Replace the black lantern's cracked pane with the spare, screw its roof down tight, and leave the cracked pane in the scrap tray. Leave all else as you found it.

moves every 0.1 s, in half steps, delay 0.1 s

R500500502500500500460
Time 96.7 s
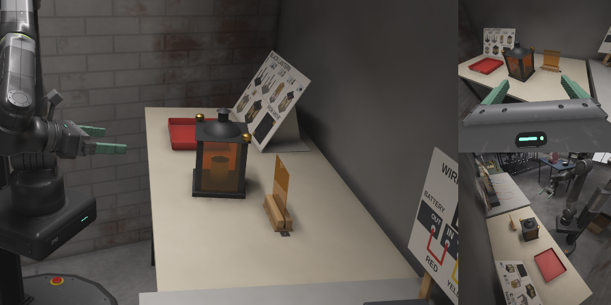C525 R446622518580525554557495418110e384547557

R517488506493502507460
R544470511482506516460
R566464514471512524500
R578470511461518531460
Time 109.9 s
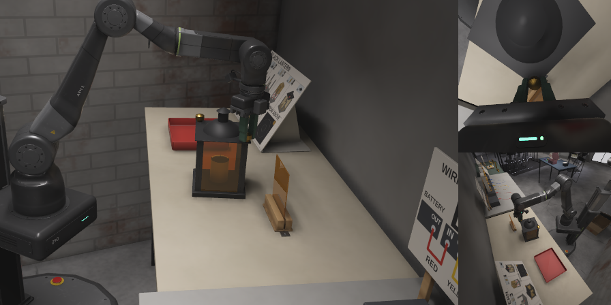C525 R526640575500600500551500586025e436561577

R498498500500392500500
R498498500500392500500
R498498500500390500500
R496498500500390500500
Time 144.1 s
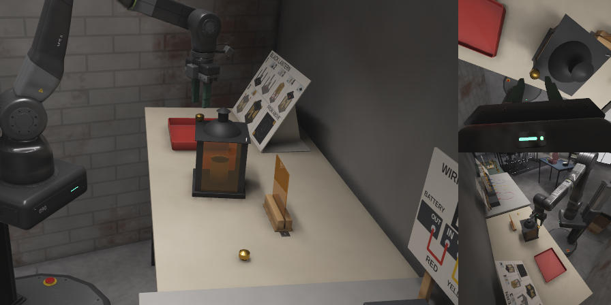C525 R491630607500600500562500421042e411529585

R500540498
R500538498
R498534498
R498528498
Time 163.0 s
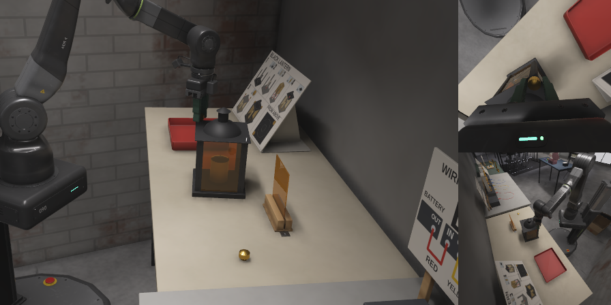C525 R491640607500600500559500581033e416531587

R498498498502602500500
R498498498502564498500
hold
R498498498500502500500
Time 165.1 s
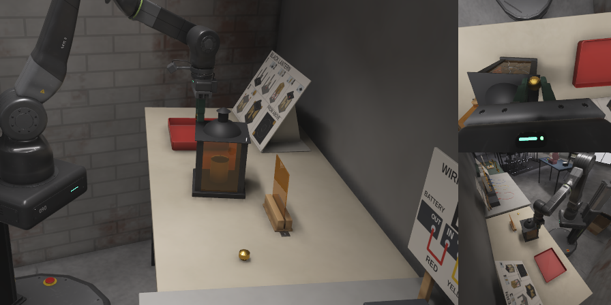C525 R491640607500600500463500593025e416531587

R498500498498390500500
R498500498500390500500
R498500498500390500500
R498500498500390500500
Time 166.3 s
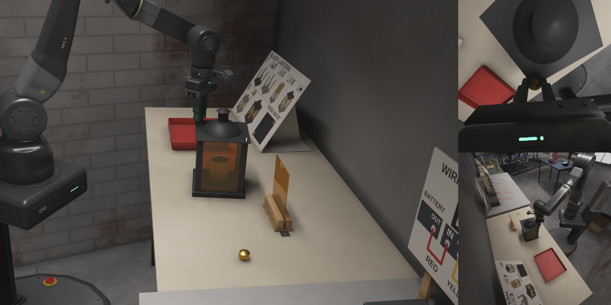C525 R491640607500600500476500403025e415531587

R500492498500398500500
R500494498500438500500
R498498498500478500500
hold
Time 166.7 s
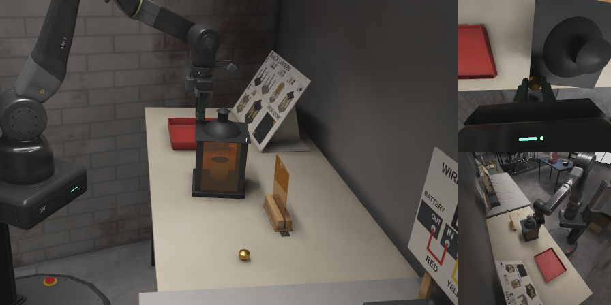C525 R491639607500600500525500403025e415531587

hold
R498478500502504498500
R497458504503510496500
R487456524512524484500
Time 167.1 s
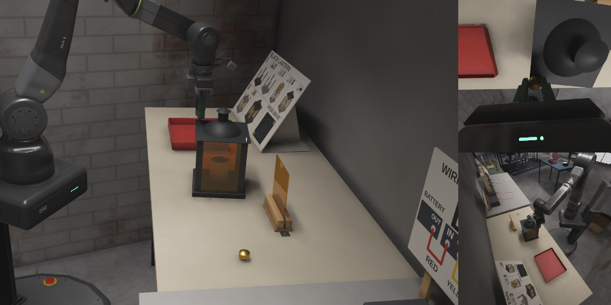C525 R491634608503600502519502402025e412530586

R479468543523542475500
R476498549533554474500
R478530549539558477500
R480550547542562485500
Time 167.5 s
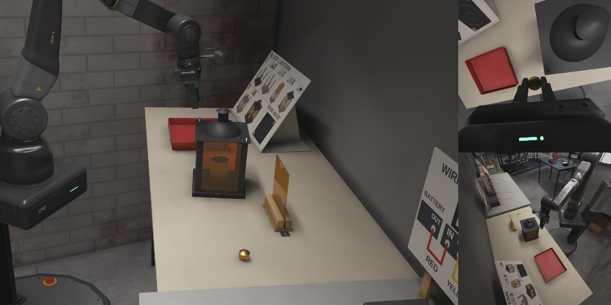C525 R487634618523595519486522404025e401525583

R479556543545568492500
R478566537543574507500
R478574531537578522500
R479580525524576533500
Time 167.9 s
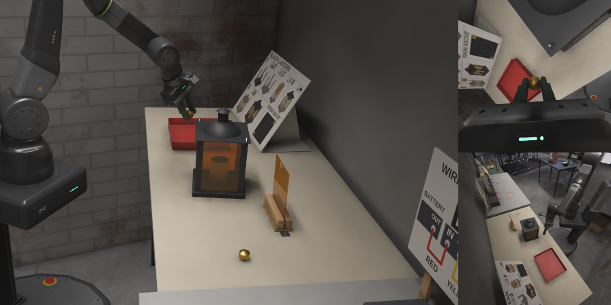C525 R482649626534589531437546437025e404527588

R478578519511572541500
R481576512497568545500
R483576506485562544500
R484582502477554539500
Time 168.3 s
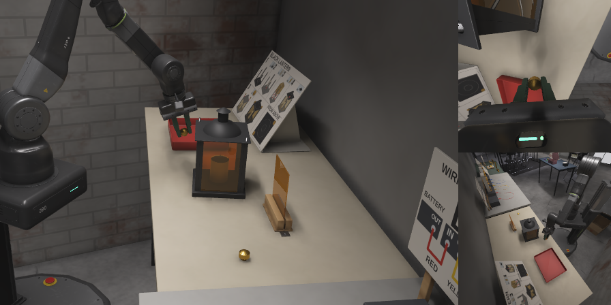C525 R478669630513598513403515484025e417535600

R484584500476546533500
R490572497483528522500
R494554497491510511500
R496536499
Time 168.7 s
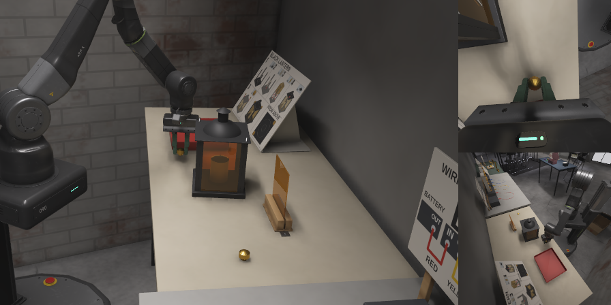C525 R476683630500600500400500500025e428546611

R498522500500500500517
R498510500
hold
hold
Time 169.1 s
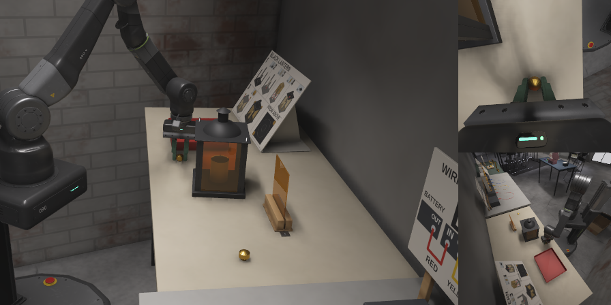C525 R476686630500600500400500500035e430548613

R500500498
hold
hold
hold
R498476500
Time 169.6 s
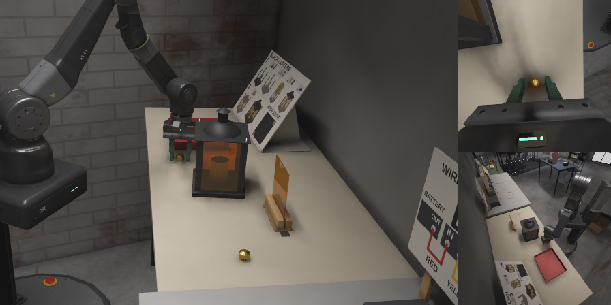C525 R476686630500600500400500500042e430548613

R498450500500502500500
R500426498501508496500
R501408494505516491524
R503394488506528485500
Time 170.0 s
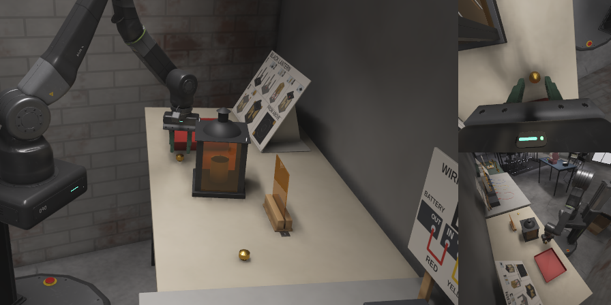C525 R476674630502600501400502505042e421539605

R506388481510538481500
R507386475514544480500
R510388465517548478500
R513392456521550477500
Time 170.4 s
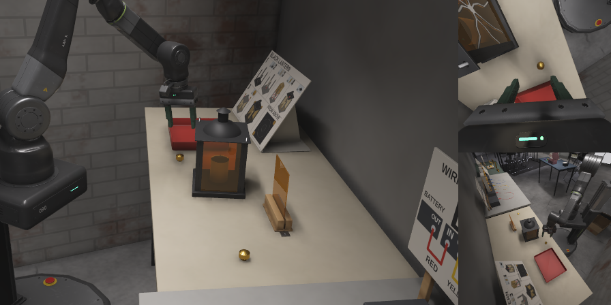C525 R478649625518598507407515535066e403527590

R514394448525552477500
R517398440527552476500
R520404433530550478500
R523412427532546482500
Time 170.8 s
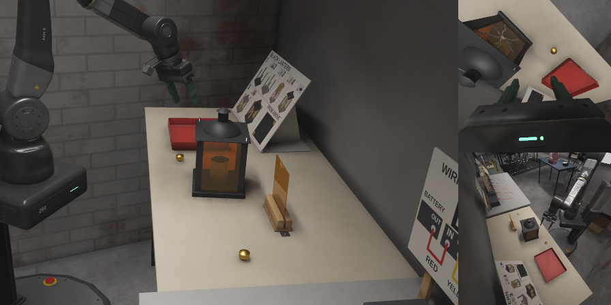C525 R481626613539591515432518571066e385522574

R528422418532542482500
R539438411528536484500
R552458411525530489500
R561498436517520492500
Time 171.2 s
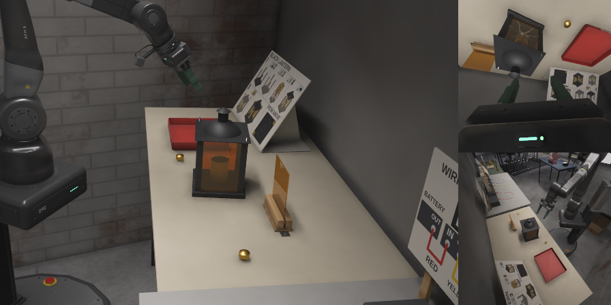C525 R489610595555581521458505591066e376521567

R562532464509512495500
R547538488
R526526501
R510514503
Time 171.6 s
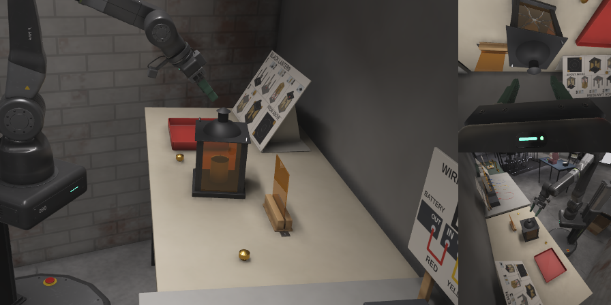C525 R500615588559578522465500594066e387522570

R504508500
hold
hold
R498500500
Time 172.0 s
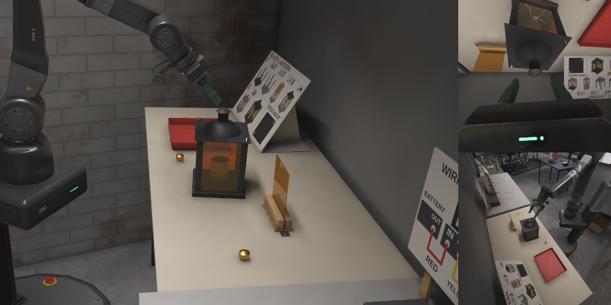C525 R501617588559578522465500594066e388522571

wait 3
R511514505
R525532509
R531542510
R531540510
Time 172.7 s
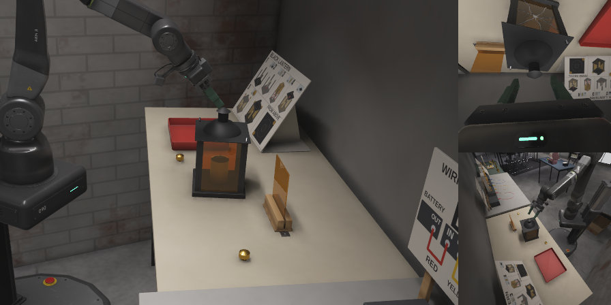C525 R505622590559578522465500594066e396523573

R528536511
R523530509
R513516504
hold
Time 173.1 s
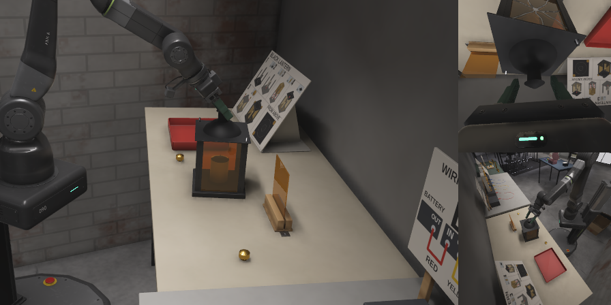C525 R511629592559578521465500594066e404525575

R498498498
R498498498502500500460
R498500498502500500460
R498498498500500500460
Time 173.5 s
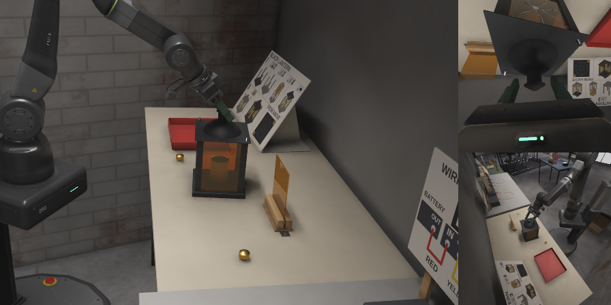C525 R511630592559578522465500594066e404525575

hold
R498498500500500500460
R498498500500500500490
R498498500500500500490
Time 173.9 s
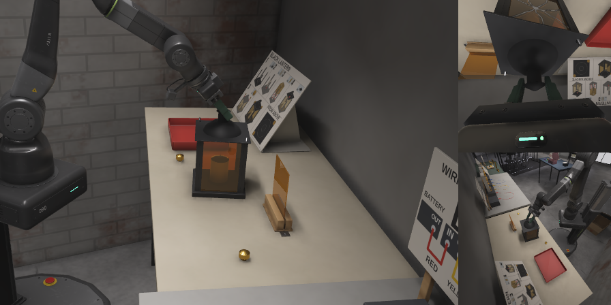C525 R511630592559578522465500594041e404525575

R498498500500500500490
hold
hold
R500498498
hold
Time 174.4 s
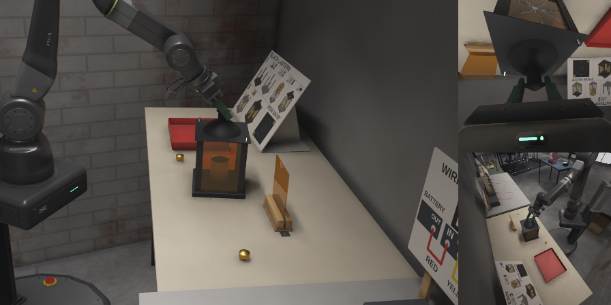C525 R511630592559578522465500594041e405525575

hold
hold
hold
R498480498
R498458496
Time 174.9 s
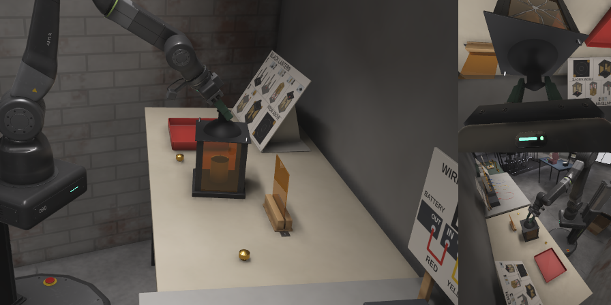C525 R511627592559578522465500594041e404525575

R497436488
R493424473500504498500
R488432439500506498500
R485456407500506500500
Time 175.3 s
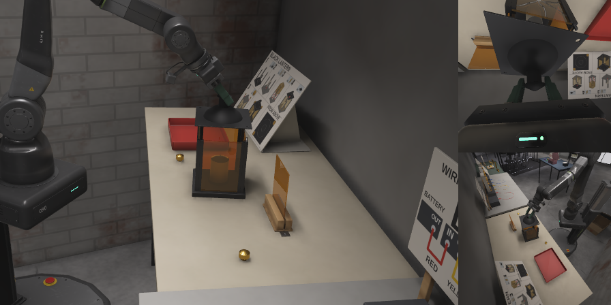C525 R510614585559578520468500595041e394523571

R484488389500508500500
R484516387500508500500
R485538391500510500500
R485552397500510500500
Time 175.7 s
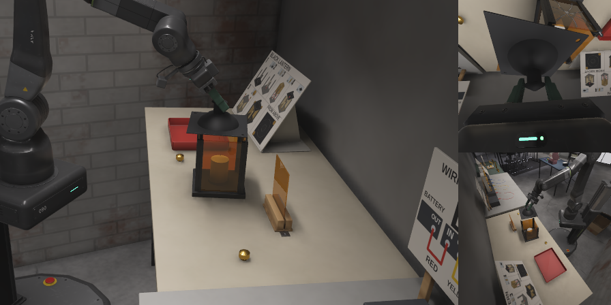C525 R507617561560578517473500596041e393523567

R486564405500510500500
R487574411500510500500
R486584421500510500500
R487592431498510502500
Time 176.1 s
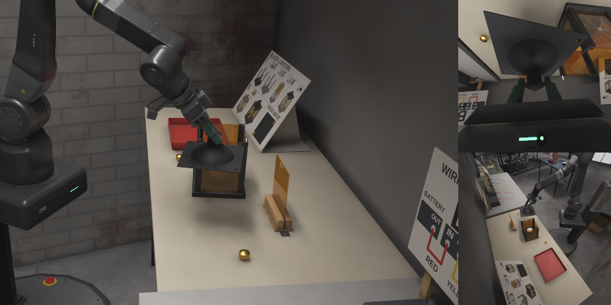C525 R505633541562577513480499598041e404525561

R489598443498510502500
R492602455500508500500
R492606467500506500500
R493604475500504500500
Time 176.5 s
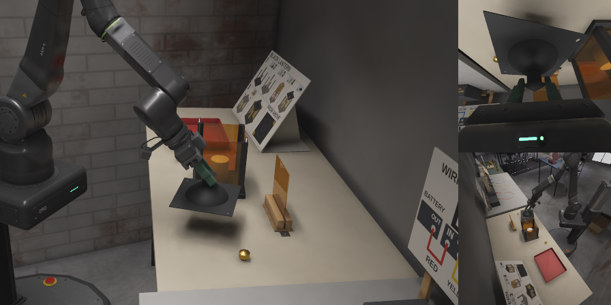C525 R504657531562578509487500599041e421533551

R494588487
R495564495
R496540500500500500500
R498526502500500500525
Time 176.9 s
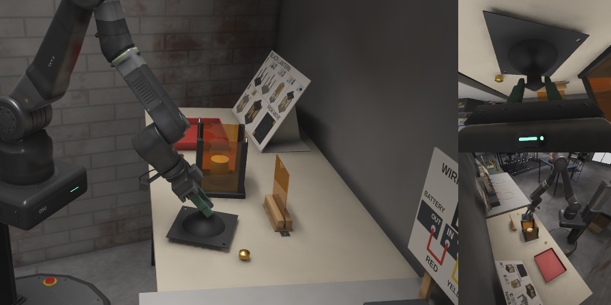C525 R503673529562578508488500599041e432541544

R498512500
hold
hold
hold
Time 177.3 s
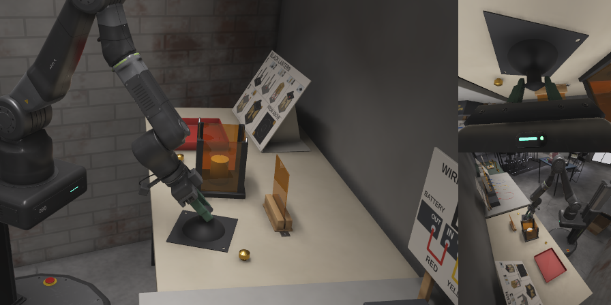C525 R503674529562578508487500599062e434542543

hold
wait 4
R498498502
R499498504
hold
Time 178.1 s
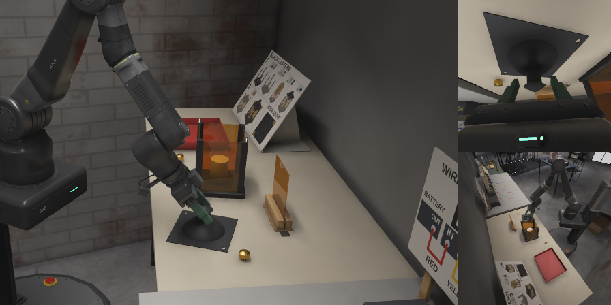C525 R503674529562578508487500599066e434542543

hold
hold
R486482498
R469464498
R460450499498498500500
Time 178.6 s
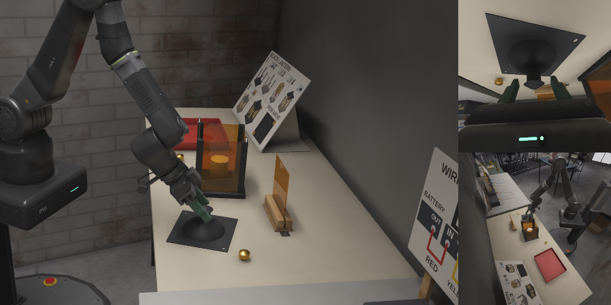C525 R500670529562578508487500599066e429539544

R460446503494494503466
R470452518489486507500
R482458532485480510500
R487458538483478510500
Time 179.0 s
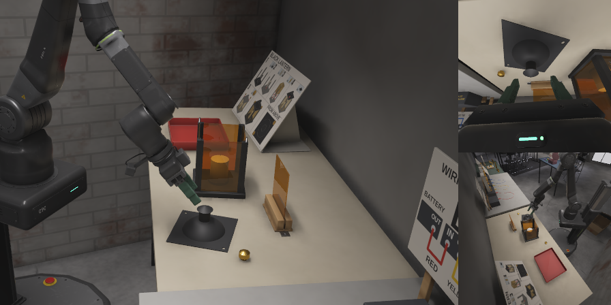C525 R494660532558581508478506597047e418531552

R485458540479474511500
R487454556474462517500
R491446574469448524500
R492444584465436526500
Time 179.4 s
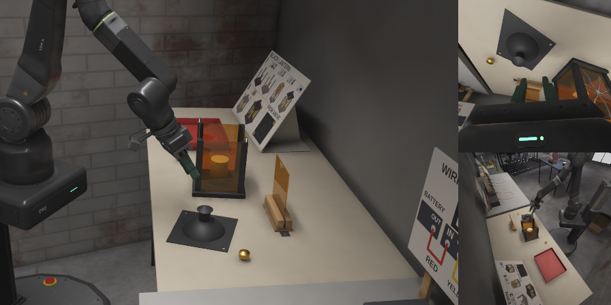C525 R491649545544589507449519584032e408526563

R494446585465430528500
R497448591469426530500
R500450595476424533500
R500456601482426532500
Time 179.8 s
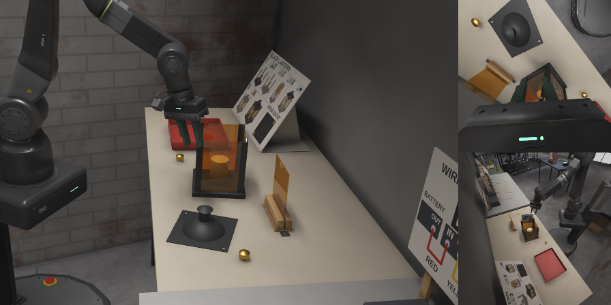C525 R490638565520598502409517538032e405525571

R503460606488432530500
R506476602495446523500
R507498592498464516500
R506516562501482508500
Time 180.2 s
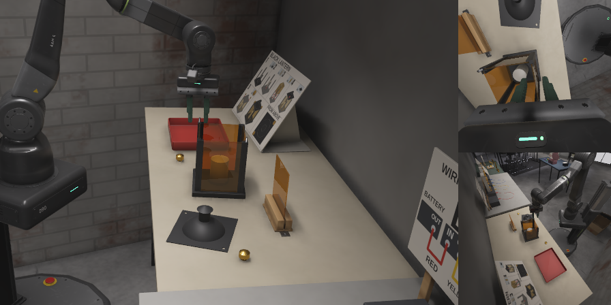C525 R492633587501600499400501498032e411528579

R503524528
R500520504
R498512498
R498506498500500500500
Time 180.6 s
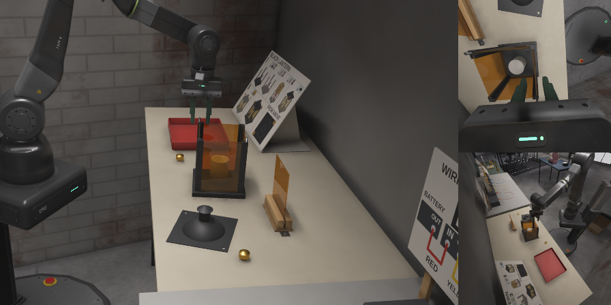C525 R492637591501600500400501495032e414529580

hold
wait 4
R498498496
hold
hold
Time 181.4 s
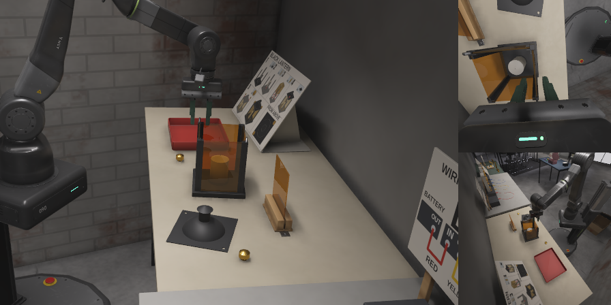C525 R492637590500600500400500495032e414529580

R498516500
R498532500
R498542498
R498542498
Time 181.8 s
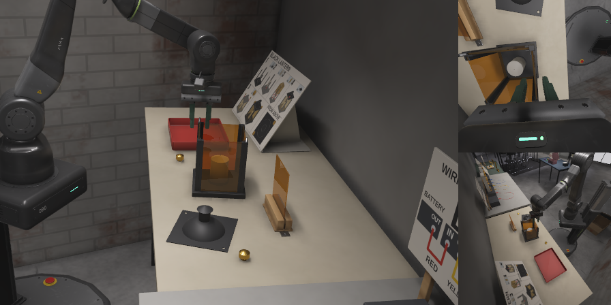C525 R492642590500600500400500495032e417531582

R498538498
R498530500
R498516498
R498504498
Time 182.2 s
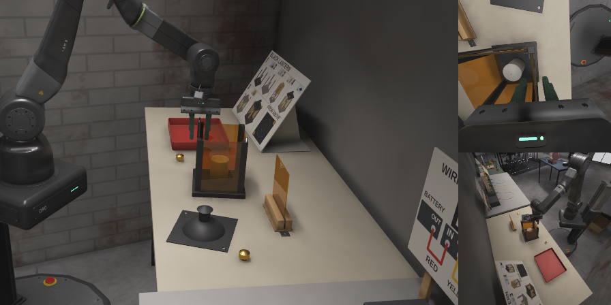C525 R492650590500600500400500495032e421533583

hold
R498498498500500500468
hold
hold
hold
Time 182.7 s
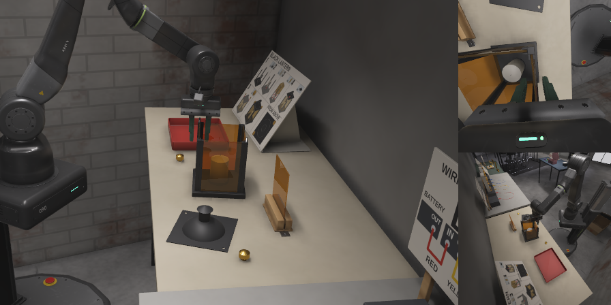C525 R492650590500600500400500495031e421533583

hold
hold
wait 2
R498486500
R498470500
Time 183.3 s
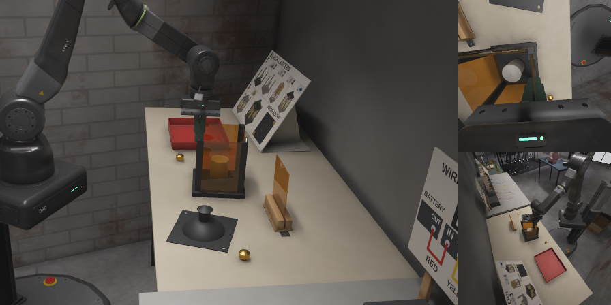C525 R492650590500600500400500495003e420532583

R498450498
R498432498
R498418498
R498414498
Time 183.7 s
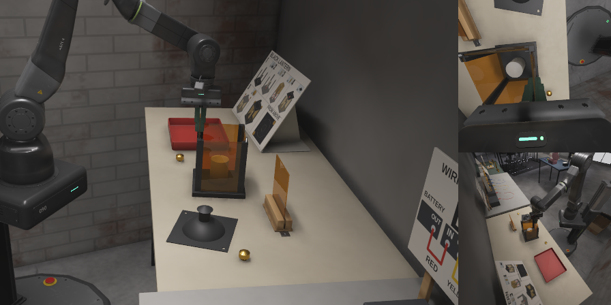C525 R492638590500600500400500495003e413529580

R498414498
R498414498
R498414500
R498414502502500500500
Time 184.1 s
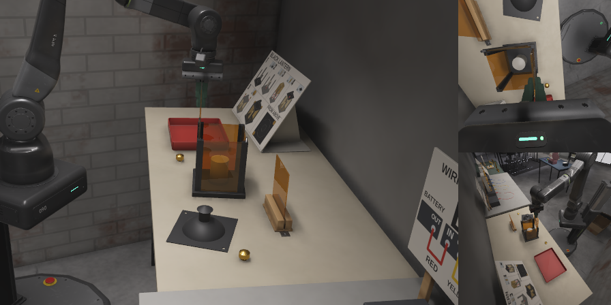C525 R492619590500600500400500495003e406526578

R497412510504506501500
R497418529506512501500
R494442567512522503500
R492472602517532504500
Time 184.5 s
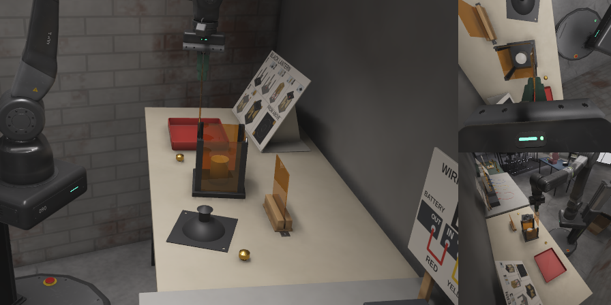C525 R492601595500600503400500502003e402525578

R492498618519540508500
R491514620521544509500
R490526618524548513500
R490532616524552515500
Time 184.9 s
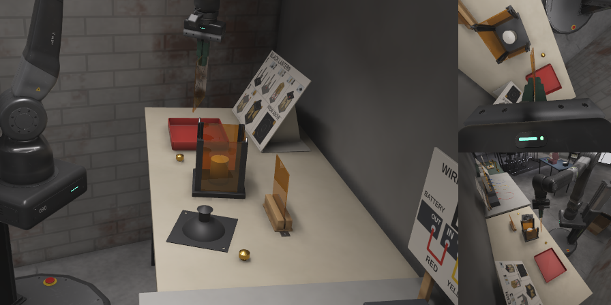C525 R490601621497598518406491532003e405527584

R492538614525554519500
R492544612525554523500
R491548610525554525500
R491552608524552527500
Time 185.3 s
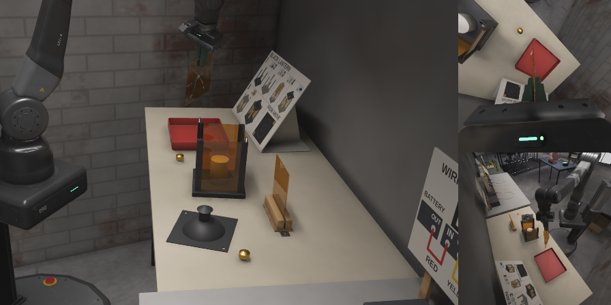C525 R488610646493593537429469563003e411530590

R493560604522548528500
R494566597522544528500
R493572592520540528500
R492578584517534526500
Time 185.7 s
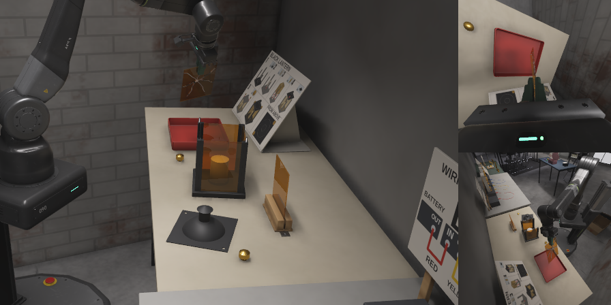C525 R487624669490583554463446576003e418536600

R495590571513528523500
R497596555510520517500
R496586533505512509500
R497568512
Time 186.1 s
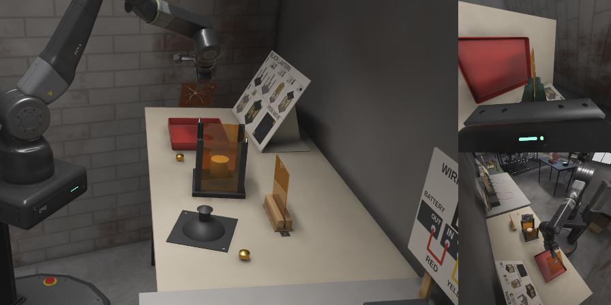C525 R486644684488577563486436575003e427545609

R498538500
hold
R498500498
hold
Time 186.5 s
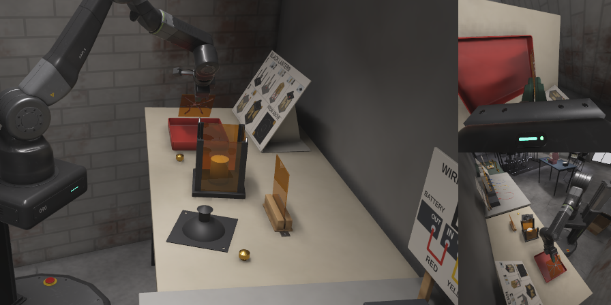C525 R486651685489577563487436576003e429547611

hold
hold
R500520498
R500540498502500500500
